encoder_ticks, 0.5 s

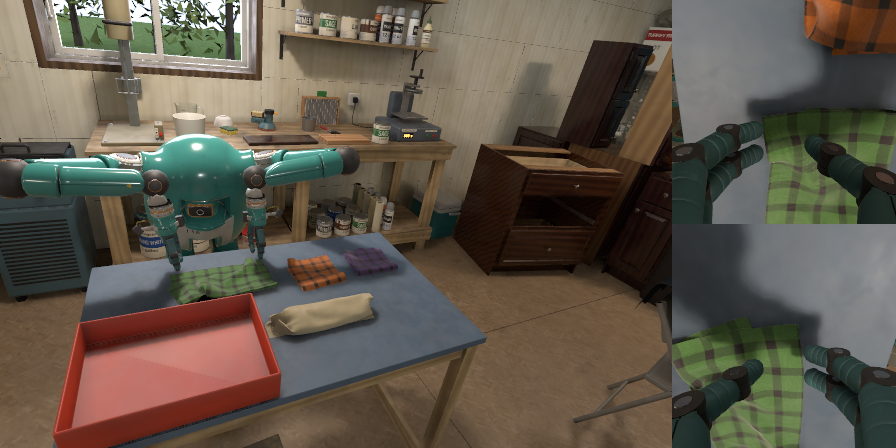R joints 125 74 -77 138 95 -77 -89, 394 -112 53, 16 14 -98, -99 -2 -17, 35, tips 0 -27 146, 12 25 147, -12 25 147. L joints 132 71 -84 139 -85 82 97, 387 129 50, 17 1 -99, 99 2 17, 35, tips 0 27 146, 12 -26 146, -12 -25 147. Torso joints 321. Base. Camera 1376 -113 689, -79 40 -46, 40 91 11
3474,2892,1173,3619,3124,1171,1035,35,0,-27,146,12,25,147,-12,25,147,3548,2857,1094,3624,1085,2978,3155,35,0,27,146,12,-26,146,-12,-25,147,321,0,0,2048

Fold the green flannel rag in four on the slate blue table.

3531,2905,1227,3577,3247,1118,998,36,0,-28,146,12,26,147,-12,26,147,3617,2879,1134,3584,1205,3020,3104,36,0,27,146,12,-26,146,-12,-26,147,321,0,0,2048
